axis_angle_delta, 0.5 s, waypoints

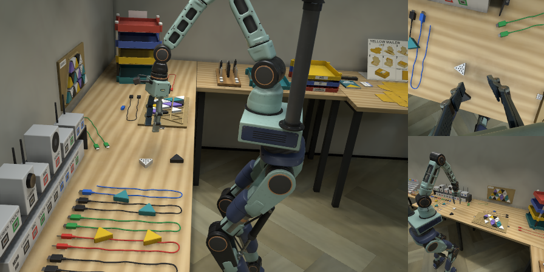R 453 87 143, 9 12 -99, 68 -74 -3, 64. Base. Camera -25 1461 788, 17 -89 -43, -97 -22 7

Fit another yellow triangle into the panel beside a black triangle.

position: -1.5 19.5 -0.4; rotation: 0.71 0.69 -0.15 1.0
base: 0.0 0.0 0.0
